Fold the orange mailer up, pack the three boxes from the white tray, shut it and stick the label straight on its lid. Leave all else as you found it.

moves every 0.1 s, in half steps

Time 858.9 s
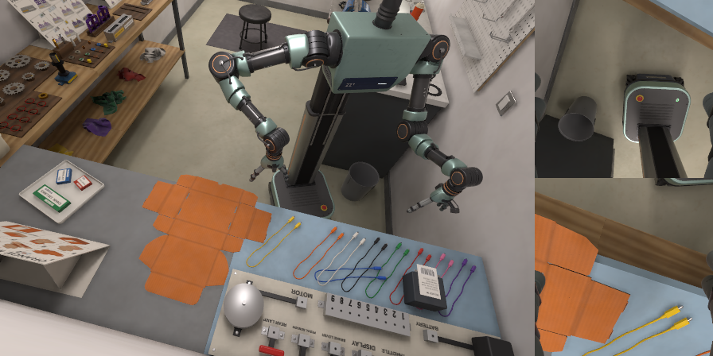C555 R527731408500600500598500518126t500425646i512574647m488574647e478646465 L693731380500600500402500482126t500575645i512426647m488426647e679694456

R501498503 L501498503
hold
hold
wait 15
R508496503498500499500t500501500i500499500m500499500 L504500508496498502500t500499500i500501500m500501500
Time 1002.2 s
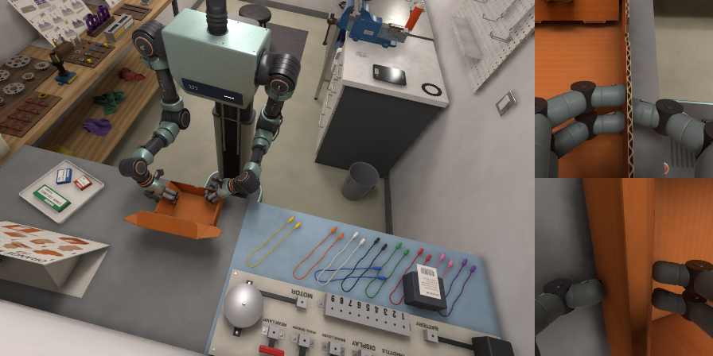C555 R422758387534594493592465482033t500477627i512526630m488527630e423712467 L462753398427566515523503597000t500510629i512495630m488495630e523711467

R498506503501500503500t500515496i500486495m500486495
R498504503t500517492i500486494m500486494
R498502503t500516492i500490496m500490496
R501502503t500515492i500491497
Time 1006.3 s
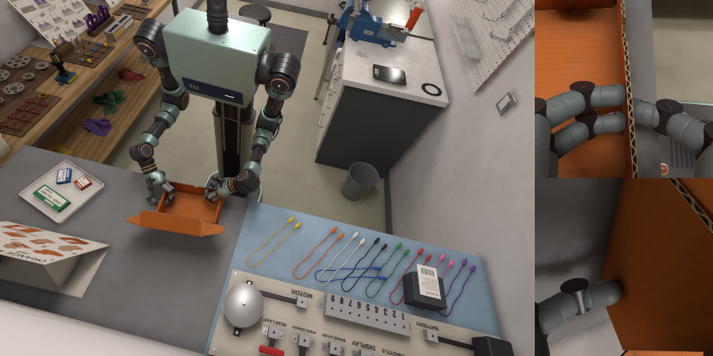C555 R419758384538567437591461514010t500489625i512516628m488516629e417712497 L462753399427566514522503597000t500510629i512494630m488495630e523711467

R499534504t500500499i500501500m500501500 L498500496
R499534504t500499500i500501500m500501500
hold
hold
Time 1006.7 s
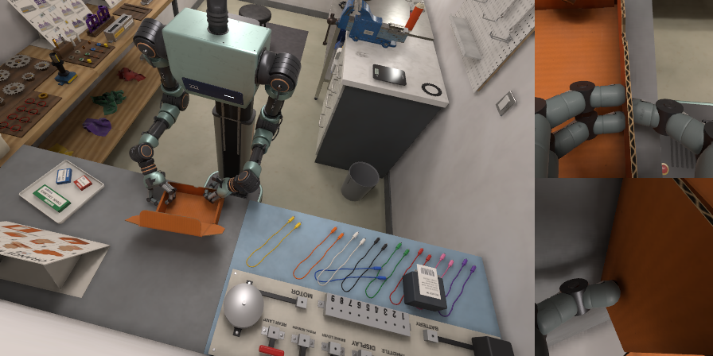C555 R419758384539567437591460513014t500488624i512521629m488517629e417712496 L462753399427566514522503597000t500510629i512494630m488495630e523711467

hold
Rt500492501i500501500m500506500
Rt500490503i500503500m500508500
Rt500490504i500503501m500507501
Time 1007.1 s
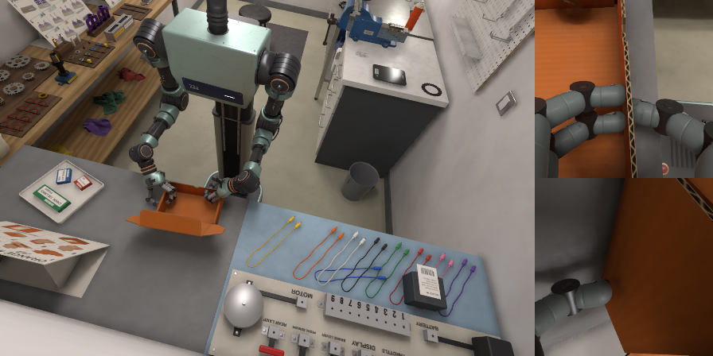C555 R419758383539567437591460514026t500481626i512526629m488522629e417712496 L462753398427566515522503597000t500510629i512494630m488495630e523711467

Rt500493503i500501501m500503501
Rt500496502i500499502
Ri500497501
Rt500498501i500495501
Rt500499501
Ri500493500
Ri500492500
hold
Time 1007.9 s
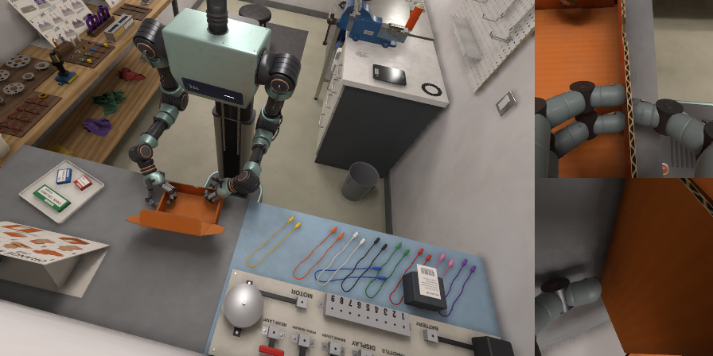C555 R419758383540567437590460514034t500475630i512528631m488524630e416712496 L462753398427566515522503597000t500510629i512494630m488495630e523711467

Ri500492499
Ri500492499
hold
R500532507i500493499
hold
R500524507
R500512507
R501500506i500494499
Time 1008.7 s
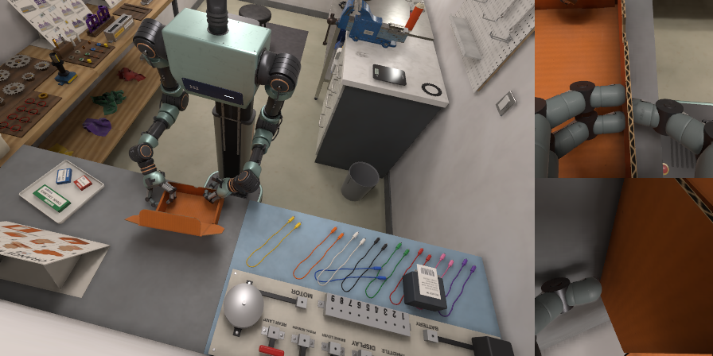C555 R419758384539568437591460514032t500475630i512524631m488524630e417712496 L462753398427566515522503597000t500510629i512494630m488495630e523711467

R502488504492496502500
R504478501501492498500i500498499
R507474497511488495500i500501500
Ri500503501 Li500514491m500514490
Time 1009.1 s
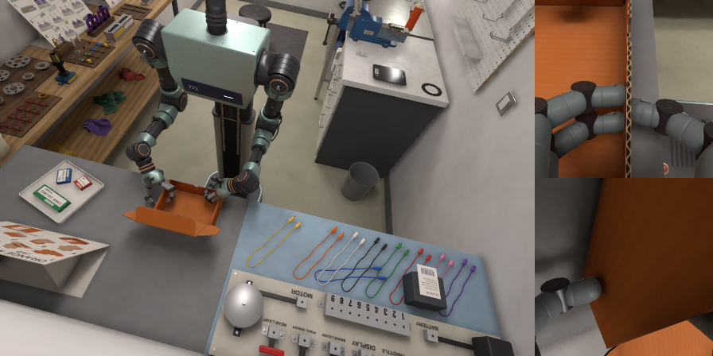C555 R420755384542568440590460517030t500475630i512520630m488524630e416712494 L462753398427566515523503597000t500510629i512495630m488495630e523711467

Ri500504501
R501500503
R501498503500500500500t500502499
hold
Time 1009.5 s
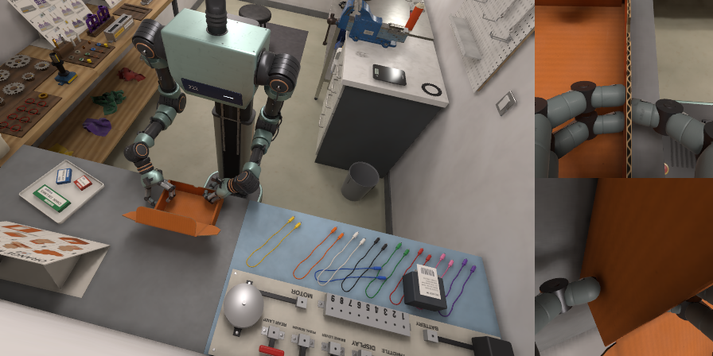C555 R420754383544569443589458518033t500474630i512524631m488524630e415713494 L462753398427566515523503597000t500510629i512495630m488495630e523711467

hold
Rt500502499
R501492503506500499500
R498480511518504495500
R493470514529508493500t500502499
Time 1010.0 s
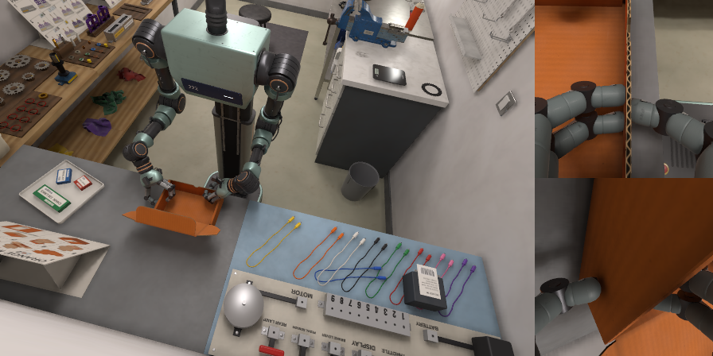C555 R420753384545570445589457516032t500474629i512524631m488524630e414713493 L462753398427566515523503597000t500510629i512495630m488495630e523711467

R490468518533508494500
R490466515533506491500t500500501 L499500497
R493460510531502487500t500499501 L499500484500502500500
R494456505529498486500 L498500474500504500500
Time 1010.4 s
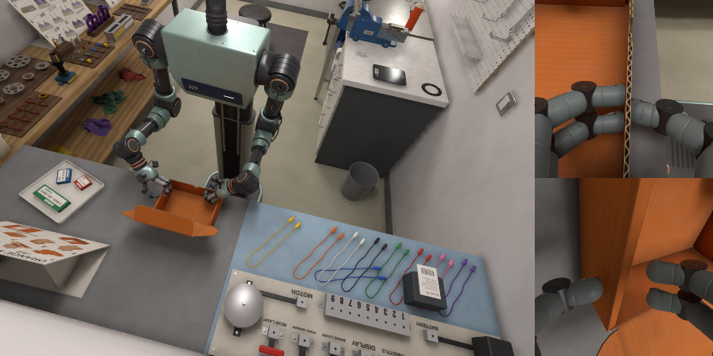C555 R418745387548579461585448500031t500475629i512524631m488524630e409713486 L461753397427566515523503597000t500510629i512495630m488495630e523712465

R492454504527496485500 L496500471498504499500
R495462504521496488500 L496500471500504500500
R497478505512498494500 L498500472500504500500
L500500478t500491494i500508495m500509494
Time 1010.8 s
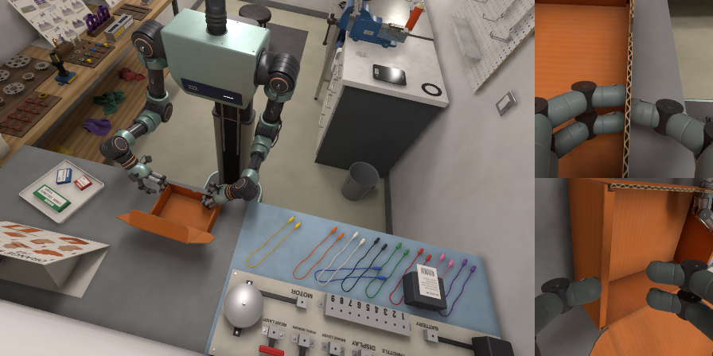C555 R417738388555580474581442493032t500475630i512524631m488524630e402713478 L460753391427566518526503596000t500510629i512495630m488495630e523713457

L501498488t500499500i500501500m500501500
Lt500501500i500499500m500499500
Lt500503500i500497500m500497500
Lt500504500i500496500m500496500
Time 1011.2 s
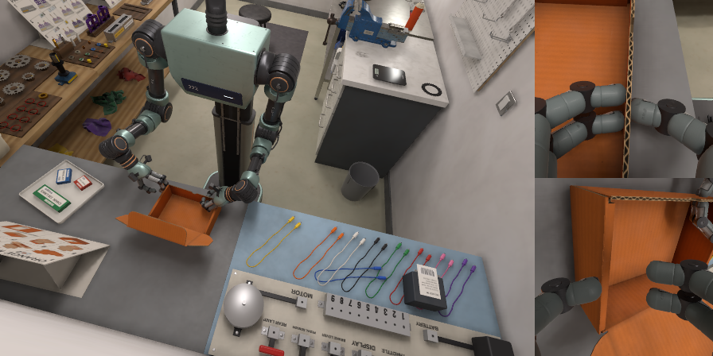C555 R417738388555580474581442493032t500475630i512524631m488524630e402713478 L460753389428567518527503596001t500512630i512494631m488494631e523713456

L501500503t500507501i500491500m500490500
Lt500513501i500486500m500486500
Lt500508500
Lm500492500
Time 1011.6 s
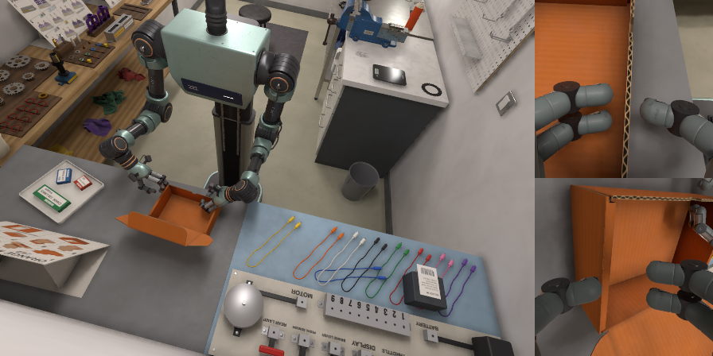C555 R417738388555579474581442493032t500475630i512524631m488524630e402713478 L460753389428567518526503596023t500522630i512482631m488482631e523713456

Lt500500499i500497500m500497500
hold
hold
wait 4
L510486500
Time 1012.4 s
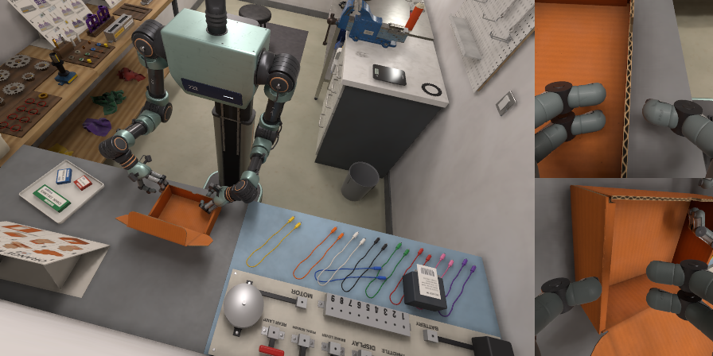C555 R417738388555579474581442493032t500475630i512524631m488524630e402713478 L460753389428567518526503596026t500522629i512479631m488479631e523713456

L527462497
L543446491
R502498501 L547446481
L545452473
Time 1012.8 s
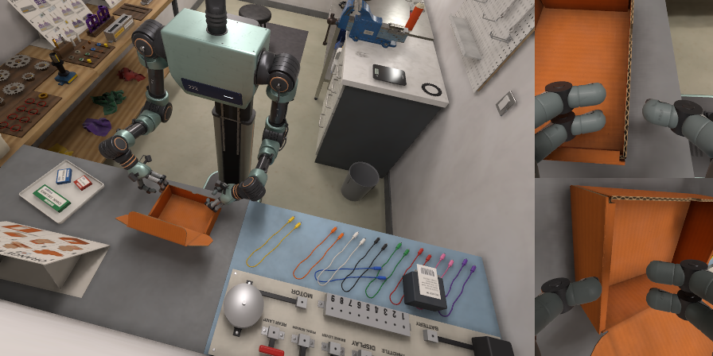C555 R417738388555579474581442493032t500475630i512524631m488524630e402713478 L468743386428567517526504596026t500522629i512479631m488479631e531714453

L545452470
L547456464
L549460456
L542470461
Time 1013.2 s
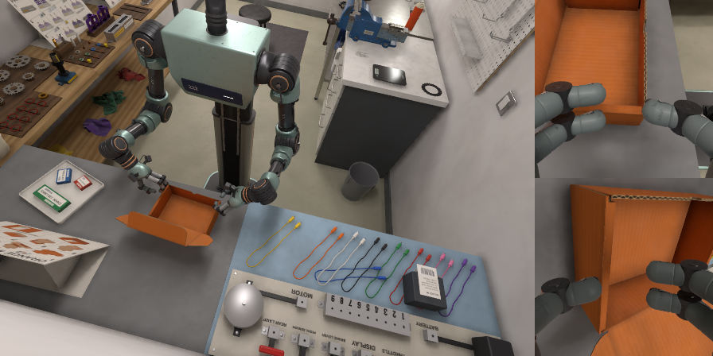C555 R417738388555579474581442493032t500475630i512524631m488524630e402713478 L478734378428567518526503596026t500522629i512479631m488479631e544712443

L523482477
L506494495
hold
hold
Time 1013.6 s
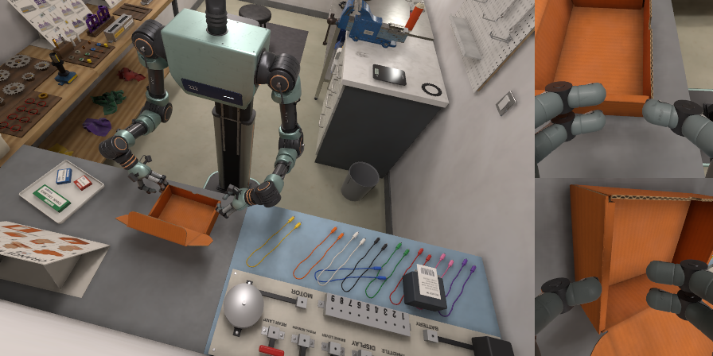C555 R417738388555580474581442493032t500475630i512524631m488524630e402713478 L480733376427567518527503596026t500522629i512479631m488479631e548711439

hold
hold
R502492501e501492498 L502492501e500492500
R502476501e501478498 L501476503e500478500
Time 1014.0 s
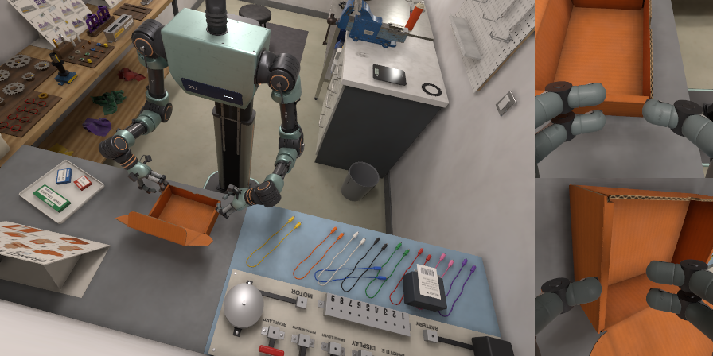C555 R417737388555580474581442493032t500475630i512524631m488524630e402713478 L480732376427567518526503596026t500522629i512479631m488479631e548710439

R499460502e499462497 L501460503e500462500
R499448502e498456496 L501448503e499456497
R501444503e498456496 L499444502e501456496
R501452503e499458497 L499452502e499458497
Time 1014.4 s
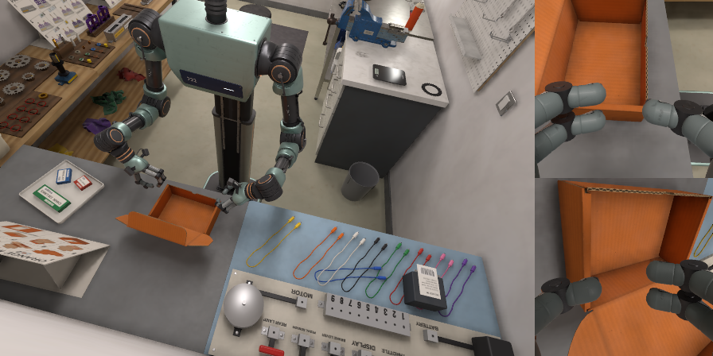C555 R417728388555579474581442493032t500475630i512524631m488524630e402704478 L480723376428567518526503596026t500522629i512479631m488479631e549702439

R501456503e498458499 L499456502e500458500
R501456503e498456499 L501456503e500456500
R501454503e500456500 L501454503e500456500
R501458503e500456500 L501456503e500456500
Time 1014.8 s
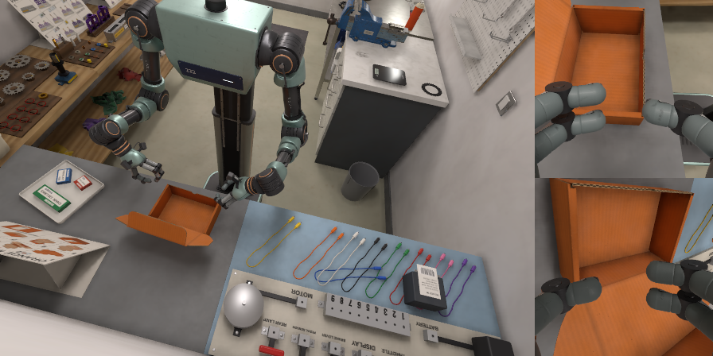C555 R417718388555579474581442493032t500475630i512524631m488524630e402696478 L480713376427567518526503596026t500522629i512479631m488479631e549693439

R501462503e502456501 L501462503e499456502
R501476503e503462502 L501474503e498464503
hold
R500498500
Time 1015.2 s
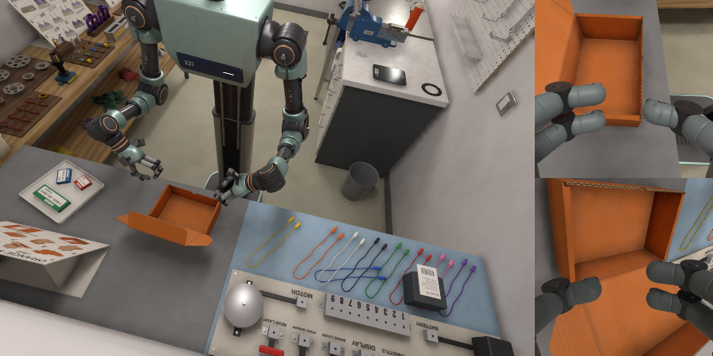C555 R417714388555580474581442493032t500475630i512524631m488524630e402688478 L480709376427567518527503596026t500522629i512479631m488479631e548686439

L500500500
hold
hold
Rt500499502i500502502m500501502
Rt500490510i500511510m500511510
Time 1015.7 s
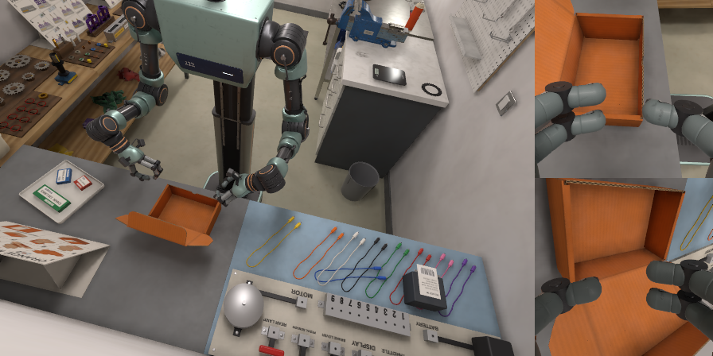C555 R417714388555580474581442493032t500475630i512524631m488524630e402689478 L480709376427567518527503596026t500522629i512479631m488479631e548687439

Rt500472517i500529516m500528517
R501498503t500459514i500542514m500542514
Rt500462507i500538507m500538507
hold
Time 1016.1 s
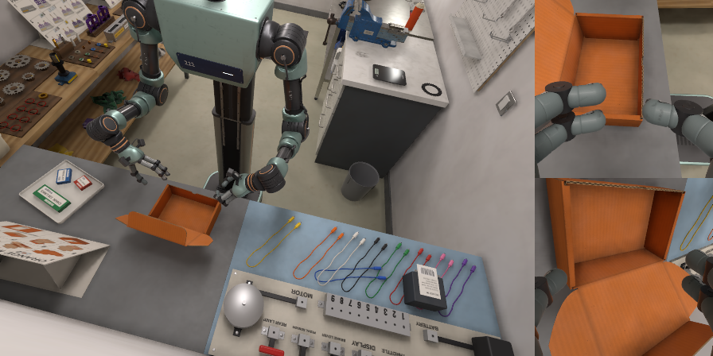C555 R417714388555580474581442493109t500437647i512564648m488563648e402689478 L480709376427567518527503596026t500522629i512479631m488479631e548687439

Rt500488498i500510499m500511499
Ri500503499
hold
B499499503
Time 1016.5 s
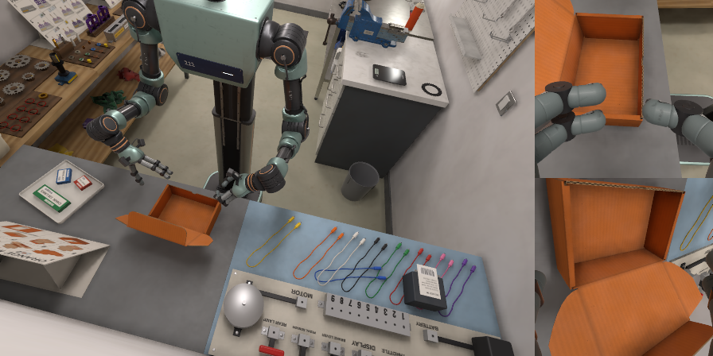C555 R417714388555580474581442493126t500426646i512574647m488574647e402689478 L480709376427567518527503596026t500522629i512479631m488479631e548687439

Rt500499500 B497497512
B495493526
B492489540
B489485553
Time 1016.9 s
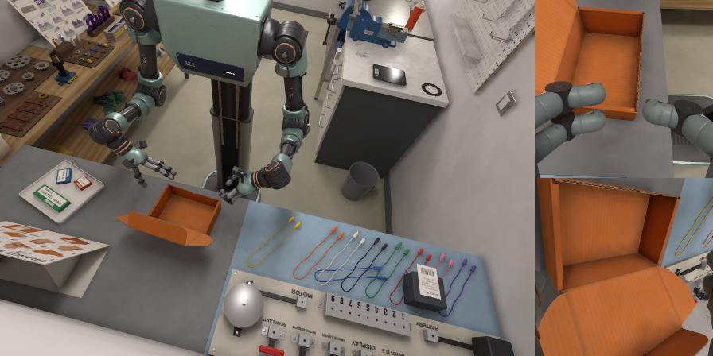C555 R422714386556580478581442499126t500425645i512574647m488574647e401689476 L485709379426566513520503598026t500522629i512479631m488479631e549687447

B487483563
B485480572
B485479576
B484478579
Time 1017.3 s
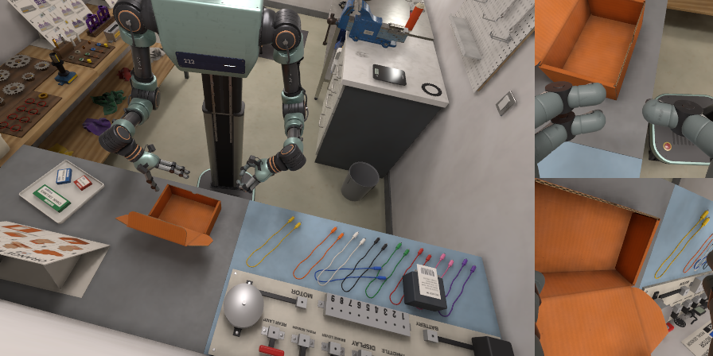C555 R433714386559580487581442512126t500425646i512574647m488574647e397689469 L496709388425567500503503600026t500522629i512479631m488479631e548687469

B485479576
B486480571
B488483563
B489486553
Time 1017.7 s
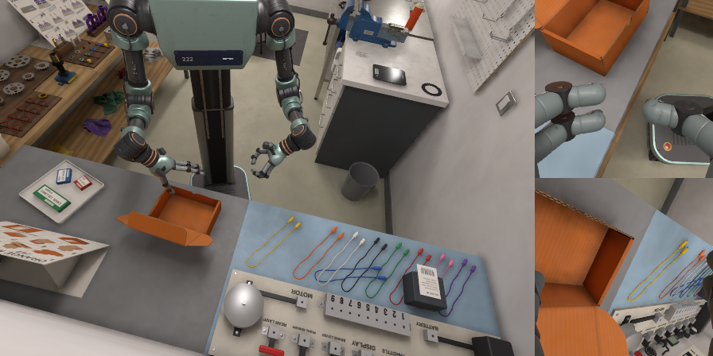C555 R448714387561580502575442531126t500425646i512574647m488574647e394689460 L509709404427567483480503598026t500522629i512479631m488479631e542687491

B491489540
B494493526
B498497512
hold
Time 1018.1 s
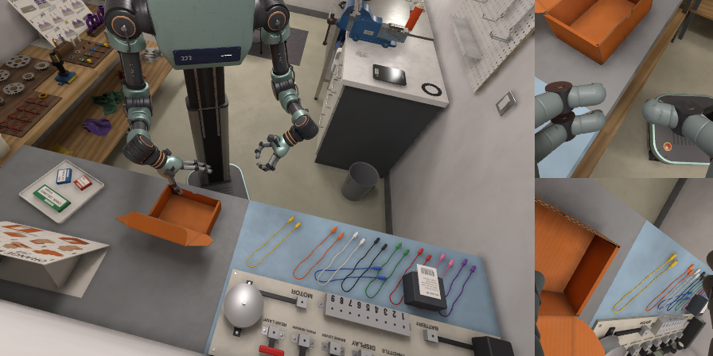C555 R453714388560579507573442537126t500425646i512574647m488574647e394689457 L513709411429567477472504596026t500522629i512479631m488479631e539687500

hold
hold
hold
hold
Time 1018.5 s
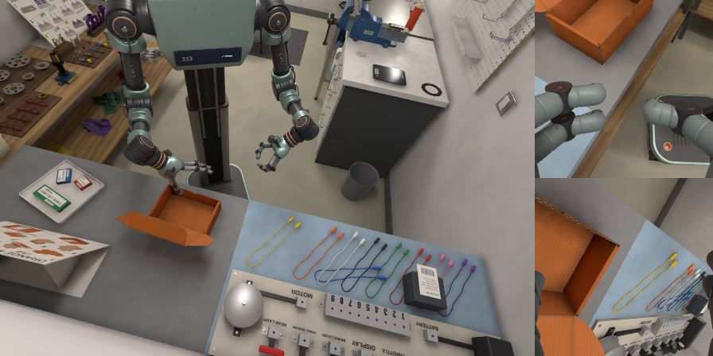C555 R454714388560580507573442537126t500425646i512574647m488574647e394689457 L513709410429566477472503596026t500522629i512479631m488479631e539687500

hold
hold
hold
hold
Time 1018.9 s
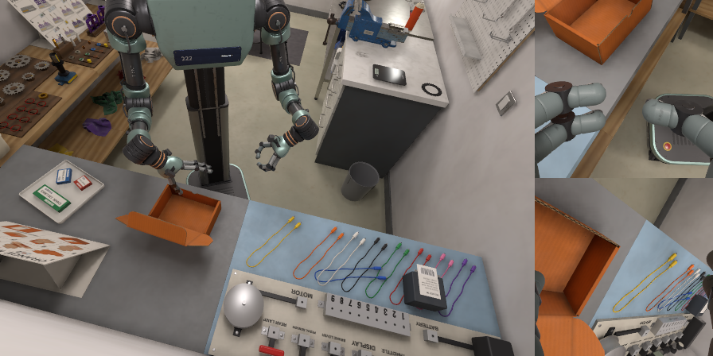C555 R454714388560580507573442537126t500425646i512574647m488574647e394689457 L513709410429567477472503596026t500522629i512479631m488479631e539687500

R473506503509526504500t500509500i500491500m500491500
R448514505519552508500t500512500i500488500m500488500
R432518507523564509500t500511500i500488500
R433518505523566509500t500509499i500489499m500490499
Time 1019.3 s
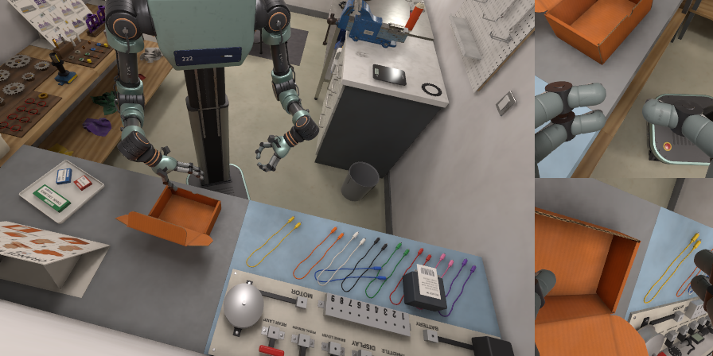C555 R445717388557582498582443508110t500436646i512563647m488563647e383687461 L513709410429566477472503596026t500522629i512479631m488479631e539687500

R436520505523564509500t500507500i500489500m500490500
R437520503525566510500t500506500i500489500m500489500
R437520503525566510500t500506500i500488500m500489500
R437518503522566510500t500507500i500495500m500489500
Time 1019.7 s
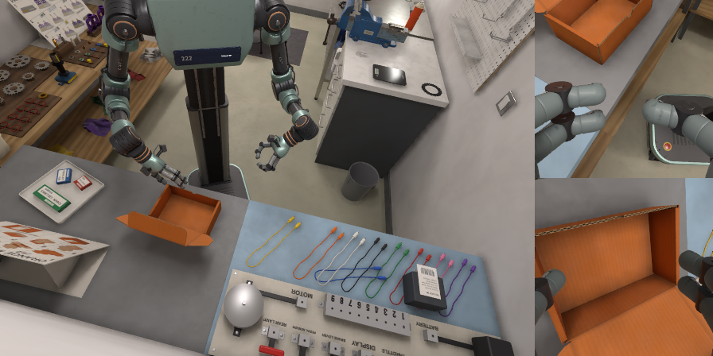C555 R434720388550586489580450467093t500442646i512552647m488553647e369682466 L513709410429567477472503596026t500522629i512479631m488479631e539687500

R437518503522564510500t500507500i500495500m500496500
R437518503523564509500t500508500i500496500m500496500
R437518503523564509500i500499500m500500499
R437518503525566510500t500503500i500495500m500494500
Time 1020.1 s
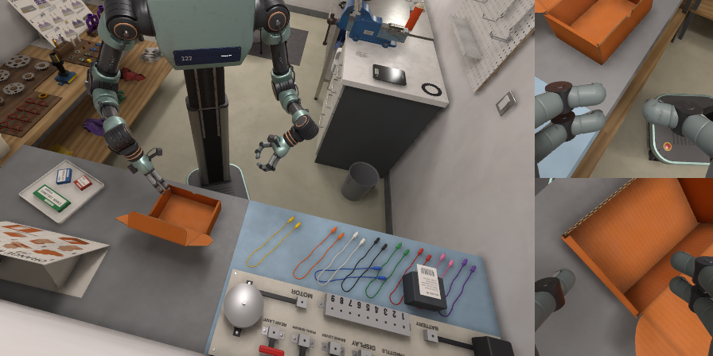C555 R421725388538591484558463427078t500451646i512545647m488546647e359676467 L513709410429567477472503596026t500522629i512479631m488479631e539687500

R438518501524566511500t500500499i500499500m500498500
R438520501524566511500t500503500
R437520503524566511500t500506500i500495500m500495500
R437518503525566510500t500515499i500488499m500488499
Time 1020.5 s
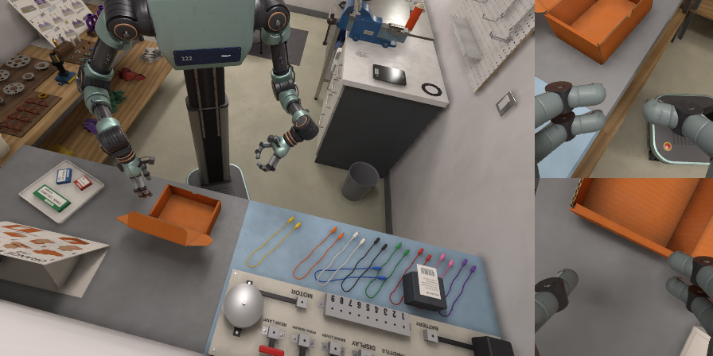C555 R406729388521597486515483403071t500455646i512543647m488543647e354673465 L513709410429567477472503596026t500522629i512479631m488479631e539687500

R434518501523566509500t500501500i500501500m500501500
R432518497522564510500i500504500
R421518494517550507500
R406518489511536505500
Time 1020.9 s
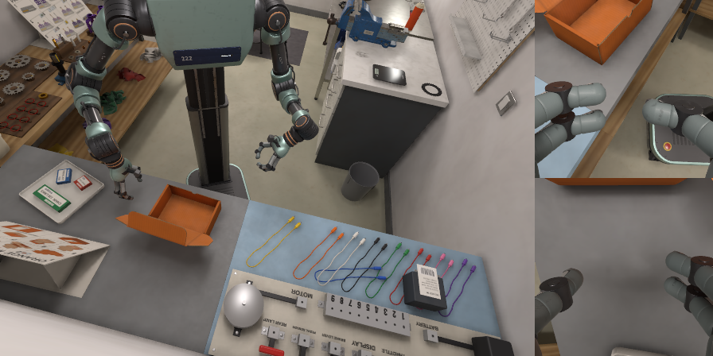C555 R391734388511599495472498404068t500457646i512542647m488542647e347667461 L513709410429567477472503596026t500522629i512479631m488479631e539687500

R388516483506522502500
R377516478502512501500
R372516475500506500500
R370518474500506500500
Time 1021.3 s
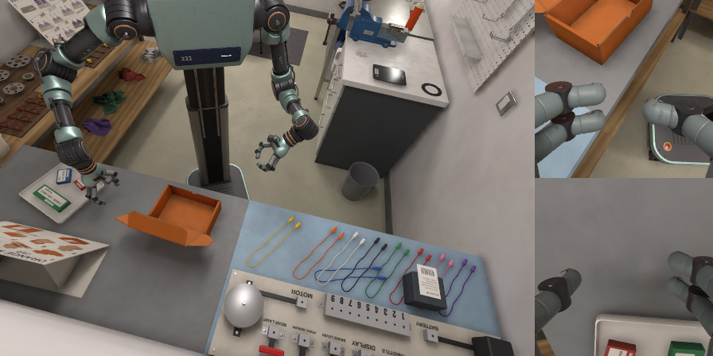C555 R370737384510599496462500407070t500456646i512543647m488543647e335650455 L513709410429567477472503596026t500522629i512479631m488479631e539687500

R374516474500508500500
R369516475499508502500
R369516478499506502500
R371516486499506502500
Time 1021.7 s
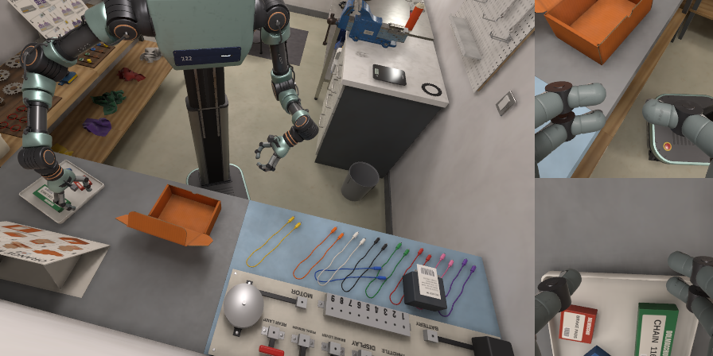C555 R339741378510599496457501410070t500456646i512543647m488543647e333646450 L513709410429567477472503596026t500522629i512479631m488479631e539687500

R377516505497508501500
R376516524499508502500
R380514544499508502500
R389512552499508502500
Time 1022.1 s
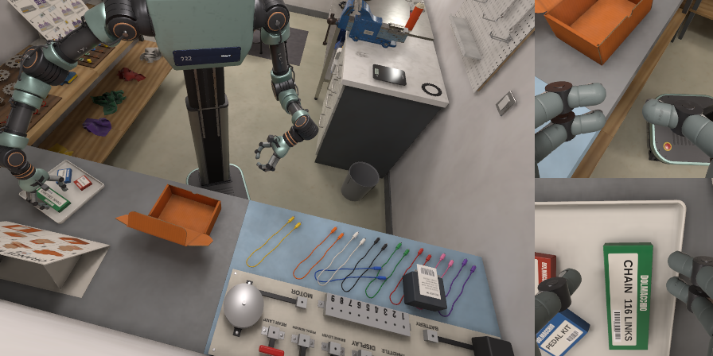C555 R314745381510599495452501412070t500456646i512543647m488543647e334647448 L513709410429567477472503596026t500522629i512479631m488479631e539687500

R427508539499506502500
R474502516
hold
hold
